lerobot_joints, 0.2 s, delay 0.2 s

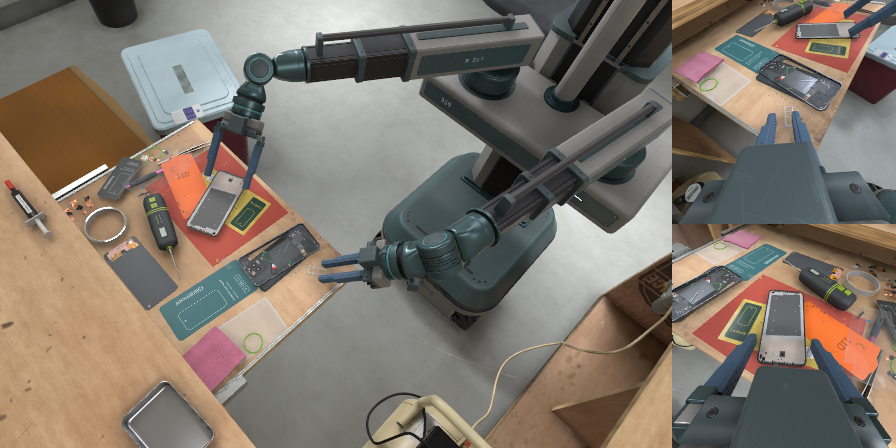R joints 31 90 90 47 -64 -68, 719 -383 747, 71 34 -61, 43 -90 0, 80. L joints -10 60 98 42 -55 -58, 713 -74 747, 47 -63 -61, -81 -59 0, 22. Torso joints 405. Camera 1002 151 1567, -40 -31 -87, -71 70 8
{"right_j1.pos": 30.6, "right_j2.pos": 89.8, "right_j3.pos": 89.8, "right_j4.pos": 47.0, "right_j5.pos": -64.1, "right_j6.pos": -67.7, "right_grip.pos": 100, "left_j1.pos": -9.6, "left_j2.pos": 60.2, "left_j3.pos": 97.8, "left_j4.pos": 41.8, "left_j5.pos": -55.3, "left_j6.pos": -57.8, "left_grip.pos": 28, "t1.pos": 404.7}

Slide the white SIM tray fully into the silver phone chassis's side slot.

{"right_j1.pos": 30.6, "right_j2.pos": 89.8, "right_j3.pos": 89.8, "right_j4.pos": 47.2, "right_j5.pos": -64.1, "right_j6.pos": -67.8, "right_grip.pos": 100, "left_j1.pos": -9.9, "left_j2.pos": 61.7, "left_j3.pos": 99.2, "left_j4.pos": 40.9, "left_j5.pos": -56.0, "left_j6.pos": -57.2, "left_grip.pos": 28, "t1.pos": 403.7}
